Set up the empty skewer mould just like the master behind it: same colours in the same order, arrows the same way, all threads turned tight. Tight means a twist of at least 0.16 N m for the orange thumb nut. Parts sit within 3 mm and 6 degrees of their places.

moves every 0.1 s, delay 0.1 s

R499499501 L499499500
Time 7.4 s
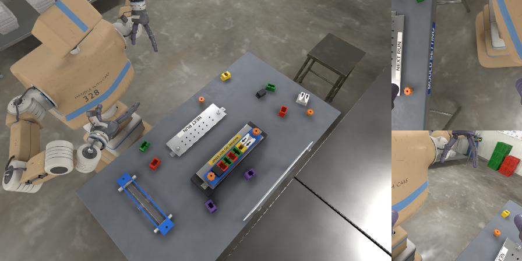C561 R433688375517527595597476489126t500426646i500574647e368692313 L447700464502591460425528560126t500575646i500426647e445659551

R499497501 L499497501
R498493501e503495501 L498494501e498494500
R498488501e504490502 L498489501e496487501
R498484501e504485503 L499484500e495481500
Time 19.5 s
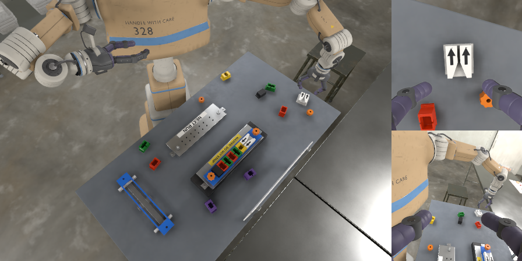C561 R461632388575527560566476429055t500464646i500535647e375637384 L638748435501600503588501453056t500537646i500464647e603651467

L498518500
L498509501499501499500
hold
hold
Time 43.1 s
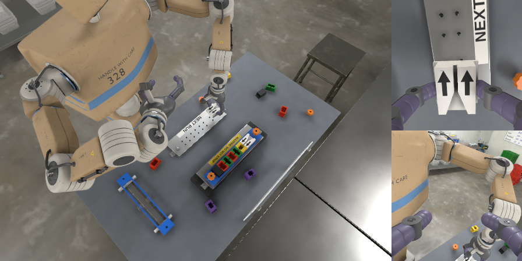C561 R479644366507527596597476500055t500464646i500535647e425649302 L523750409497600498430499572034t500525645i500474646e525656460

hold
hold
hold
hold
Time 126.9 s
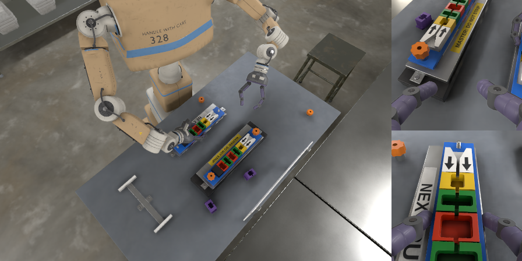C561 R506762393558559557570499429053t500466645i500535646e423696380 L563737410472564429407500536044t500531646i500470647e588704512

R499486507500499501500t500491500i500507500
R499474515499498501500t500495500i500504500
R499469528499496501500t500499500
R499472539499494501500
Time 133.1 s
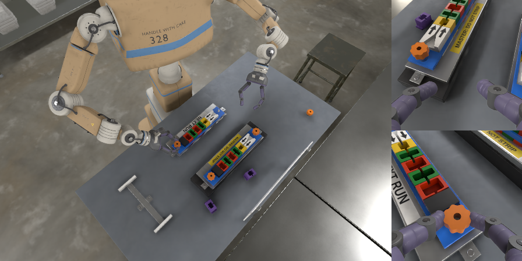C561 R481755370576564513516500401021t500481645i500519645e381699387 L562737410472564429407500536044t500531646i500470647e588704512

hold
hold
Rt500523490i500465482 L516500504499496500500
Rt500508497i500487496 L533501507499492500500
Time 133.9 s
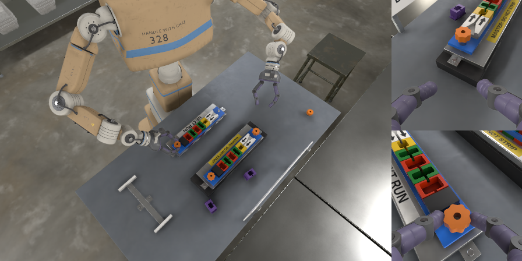C561 R481755370576564512516500401028t500478645i500522646e381699388 L586738413487563423401500517044t500531646i500470647e589700521

R497488501500498500500t500494500i500506500 L554503511498486500500
R495475501500495500500t500495501e497485490 L552502511498486500500
R492466502500491500500t500495501i500505501 L553502510498486500500
R488463503500487501500 L553503509499486499500
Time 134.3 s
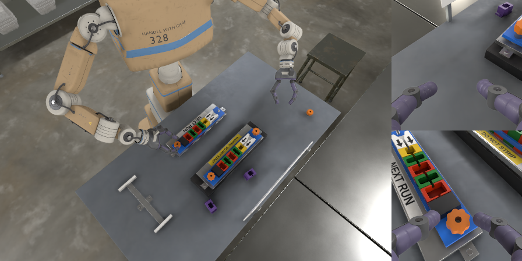C561 R479745370574564519525500403040t500472646i500528646e379693384 L613740418503560420400499495044t500531646i500470647e590698525

R482469505500486501500 L552504509499486499500
R476477507500486500500t500499500i500501500 L551507510499486499500
R475487508500488500500 L545514509498486499500
R479493506501491500500 L538521507498487499500
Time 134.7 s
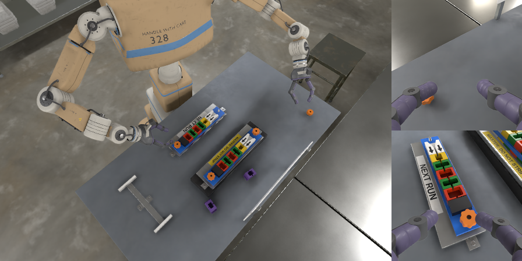C561 R470737373570565531541499409042t500471646i500529647e376686382 L632744421518559421403499478044t500531646i500470647e590699523

R488497504501495500500 L526524505499490499500
L516522503500492499500
L506512501
hold
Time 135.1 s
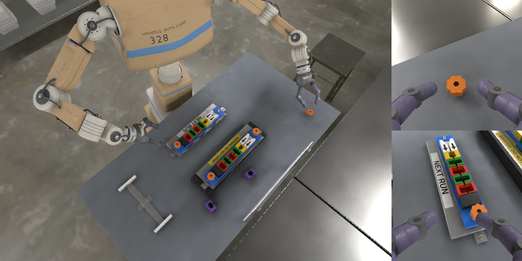C561 R468737374568564534545500411042t500470646i500529647e376685381 L641753422527558423406500467044t500531646i500470647e588702519

L498499501
hold
L499500500
L501508495
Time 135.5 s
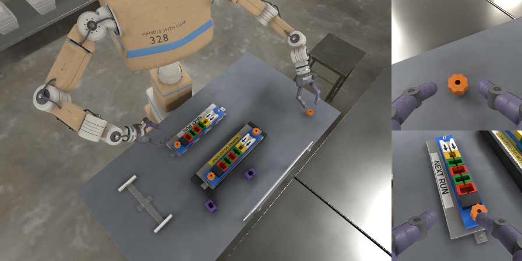C561 R468737374568564534545500411042t500470646i500529647e376685381 L641753422527558423406500467044t500531646i500470647e588703519

L502516490500499500500t500499500i500501500
L502517489t500493499i500509498
L502514491t500495500i500505500
L501509495t500495500i500505500
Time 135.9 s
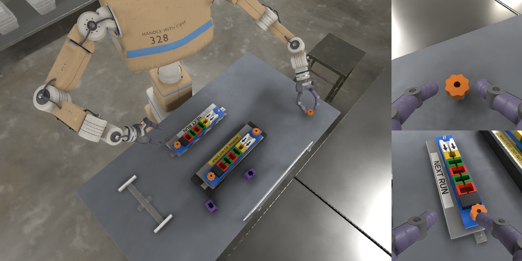C561 R468737374568564534545500411042t500470646i500529647e376685381 L642760418527558423406500466034t500526646i500475646e587705512

L500504497t500496500i500504500
Lt500495500i500504500
Lt500495500i500505500
Lt500495500i500504500
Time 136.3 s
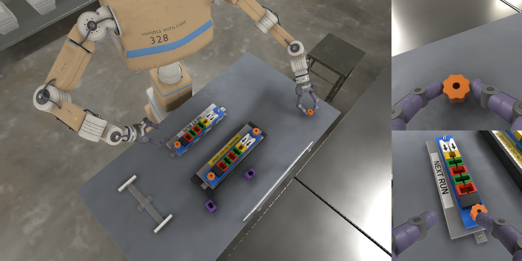C561 R468737374568564534545500411042t500470646i500529647e376685381 L642762417528558423406500466026t500521646i500479647e586705510

Lt500498499i500503499
Lt500487495i500520492
Lt500475488i500536481
Lt500469483i500544473
Li500542474
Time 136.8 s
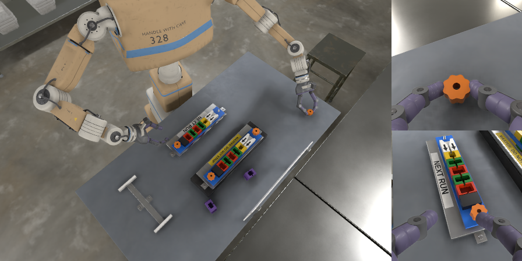C561 R468737374568564534545500411042t500470646i500529647e376685381 L642762417528558423406500466021t500519645i500481646e586705510

L498495501500501500500t500470484i500543474
L493483501500503500500i500543473
L486470501499506500500e507489515
L473465502499511500500
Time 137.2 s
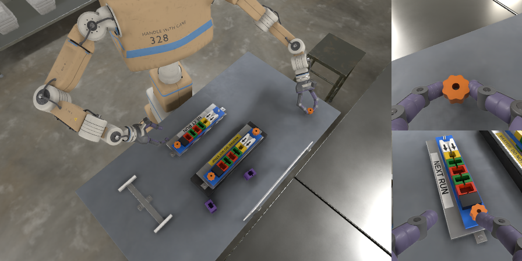C561 R468737374568564534545500411042t500470646i500529647e376685381 L639756417524558422405500470021t500518645i500481646e588703514

L460469502500515500500
L451479501500517500500
L447489501500518500500
L445496501500518500500
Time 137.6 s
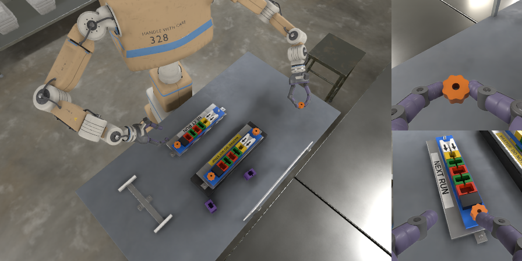C561 R468737374568564534545500411042t500470646i500529647e376685381 L617747417504558419400501495021t500518645i500481646e589700522

L444498501500518501500
L443499501500518501500
L445498501499518500500
L445499501499518500500
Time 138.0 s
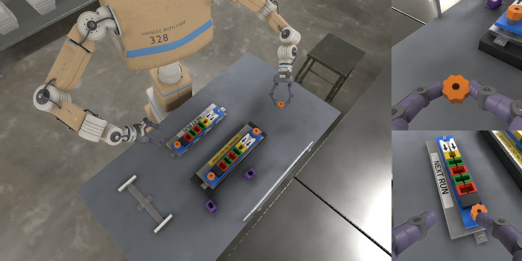C561 R468737374568564534545500411042t500470646i500529647e376685381 L597747417486558420402501518021t500518645i500481646e587701525

L445499501500518501500
L444498500500518501500
L445498500500517500500
L445499500500517500500
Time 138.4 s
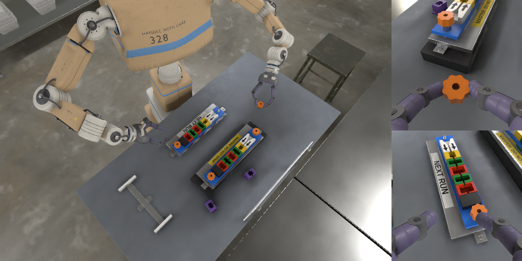C561 R468737374568564534545500411042t500470646i500529647e376685381 L573747418466558426409500542021t500518645i500481646e586703524

L446499501500518501500
L445498501500518501500
L446499500500517500500
L448501500500516500500
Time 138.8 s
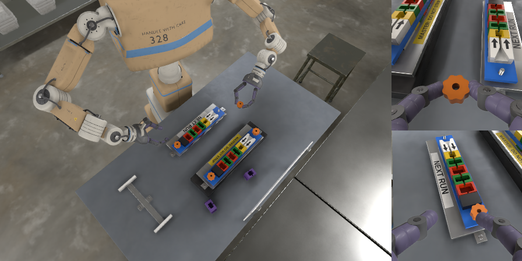C561 R468737374568564534545500411042t500470646i500529647e376685381 L549747418449558437422500563021t500518645i500481646e584706517

L453503500500515500500
L463506501500512500500
L475508501500509500500
L487506501500505501500
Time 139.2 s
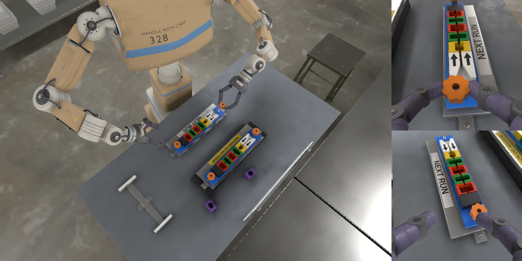C561 R467737374568564534545500411042t500470646i500529647e376685381 L532750418438558448436500577021t500518645i500481646e581710509

hold
L500499502
hold
L500499501
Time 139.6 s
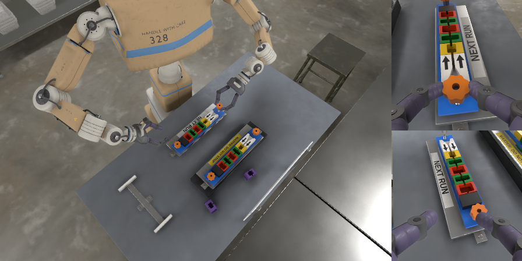C561 R467737374568564534545500411042t500470646i500529647e376685381 L531750418437557448436500577021t500518645i500481646e581711509

L500503501500500499500
L499506501
L499507501
L500506501
